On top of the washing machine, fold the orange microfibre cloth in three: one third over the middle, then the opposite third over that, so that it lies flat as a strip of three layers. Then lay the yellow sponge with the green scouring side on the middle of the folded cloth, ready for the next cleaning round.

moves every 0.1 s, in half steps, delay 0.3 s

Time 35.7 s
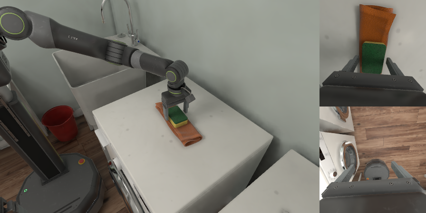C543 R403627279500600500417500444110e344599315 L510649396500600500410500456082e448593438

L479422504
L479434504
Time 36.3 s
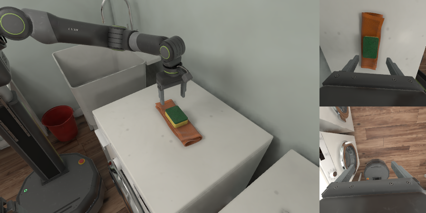C543 R403627279500600500417500444110e344599315 L506626397500600500410500457082e451580446

hold
hold
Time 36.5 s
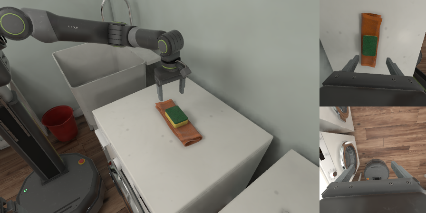C543 R403627279500600500417500444110e344599315 L505623397500600500410500456082e452578447

hold
hold
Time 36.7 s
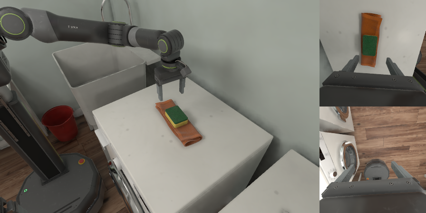C543 R403627279500600500417500444110e344599315 L505623397500600500410500456082e452578447

hold
hold
